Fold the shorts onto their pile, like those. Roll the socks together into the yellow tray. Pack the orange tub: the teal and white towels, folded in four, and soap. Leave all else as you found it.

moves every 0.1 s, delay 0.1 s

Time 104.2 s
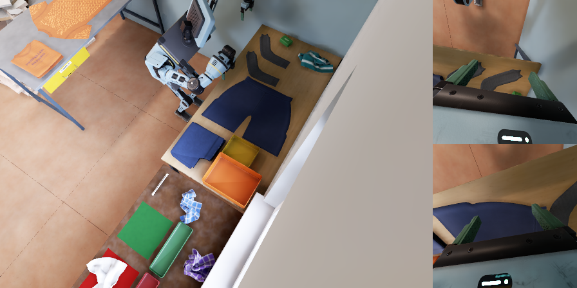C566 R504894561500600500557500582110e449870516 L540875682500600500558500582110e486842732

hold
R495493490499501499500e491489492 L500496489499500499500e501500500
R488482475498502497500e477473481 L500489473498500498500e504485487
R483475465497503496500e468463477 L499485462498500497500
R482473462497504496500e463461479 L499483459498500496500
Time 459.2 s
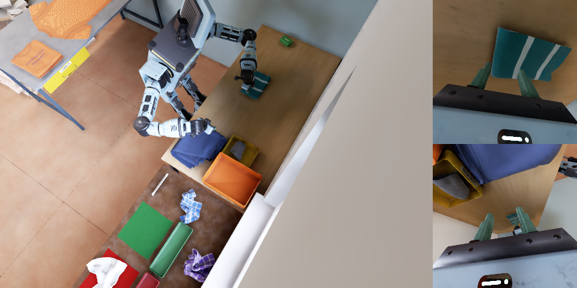C566 R477878446536582544422500563050e380839425 L544913538520597514551478583058e540858607

L500514501
L500517501
L500516500499500500500
L499515500
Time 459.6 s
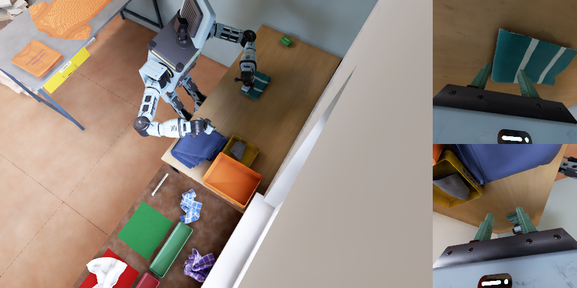C566 R477878446536582544422500563050e380839425 L544919538520597513551478583058e539860608

L500515500
L500516500
L500516500e499504500
L500509500
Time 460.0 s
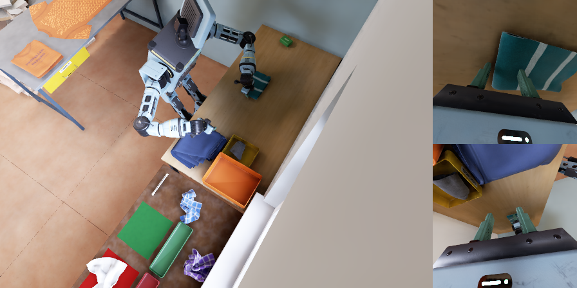C566 R477878446536582544422500563050e380839425 L544926538520597513551479583058e538864608

hold
L500500500
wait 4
L500500501
hold
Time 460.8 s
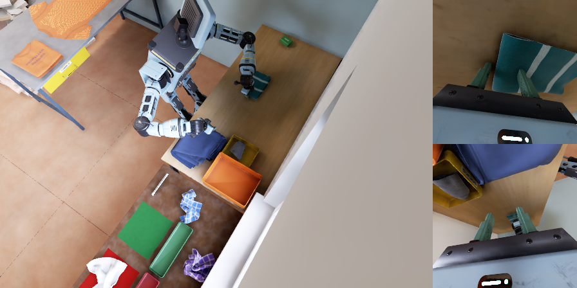C566 R477878446536582544422500563050e380839425 L544927538520597513551479583058e538864608

hold
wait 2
L501501499
L501502499
L501503500
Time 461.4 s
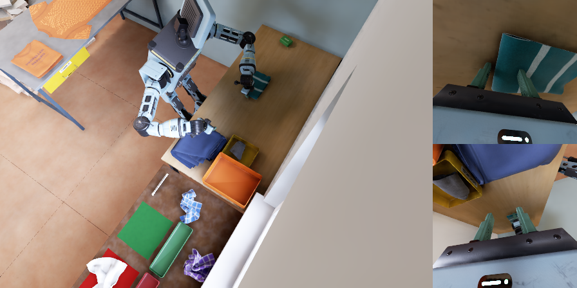C566 R477878446536582544422500563050e380839425 L544927538520597513551479583058e538864608

L500503500
L500503500
hold
L501502501
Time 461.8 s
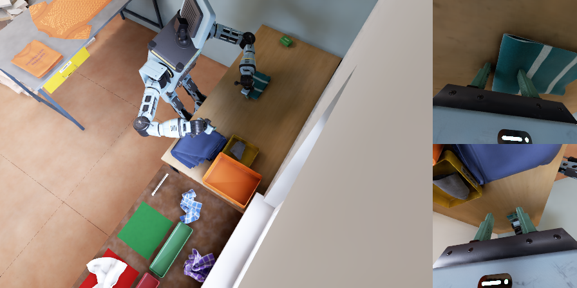C566 R477878446536582544422500563050e380839425 L544929538520597513551478583058e538865607

L501502501500499500500
hold
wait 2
L501502501500500499495
hold
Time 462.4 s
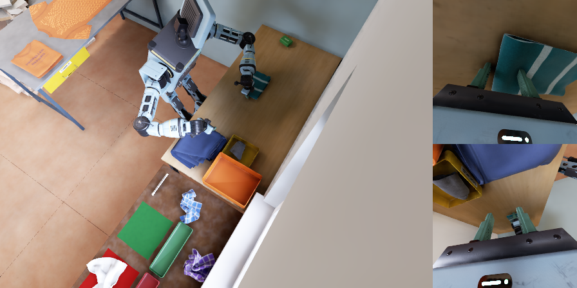C566 R477878446536582544422500563050e380839425 L544929538520597513551479584058e538865608

L501502501501500500489
L500502500
L500502499500500500493
hold
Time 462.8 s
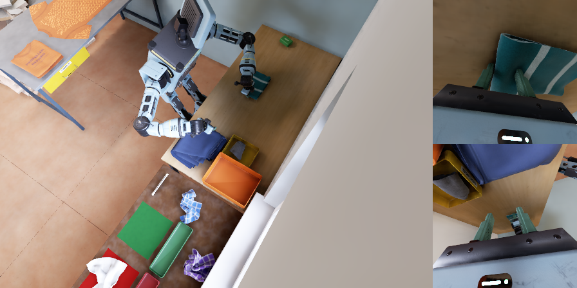C566 R477878446536582544422500563050e380839425 L544929538520597514551478583041e538865607

L500502500500500500495
hold
L499502499500500500494
hold
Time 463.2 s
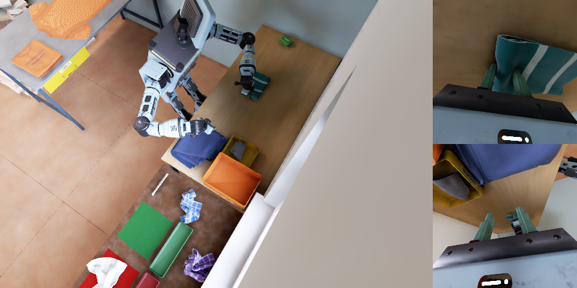C566 R477878446536582544422500563050e380839425 L545929539521597514550477583031e538865607

L500503499500500500494
L500503500
L500502500500500500493
hold
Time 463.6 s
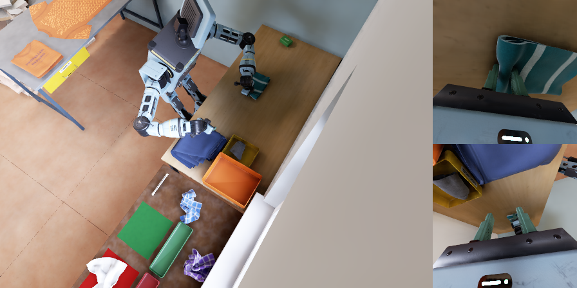C566 R477878446536582544422500563050e380839425 L545929538521597515550476583023e538865607

L500503500500500500491
hold
L500503500500500500493
hold
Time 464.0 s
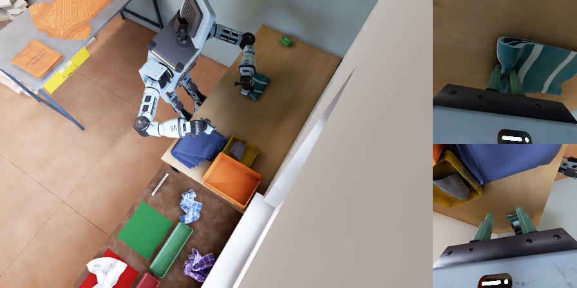C566 R477878446536582544422500563050e380839425 L544929538521597515550476583015e538865606

L500503500500500500493
hold
L500503500500500500493
L500503500500500500493
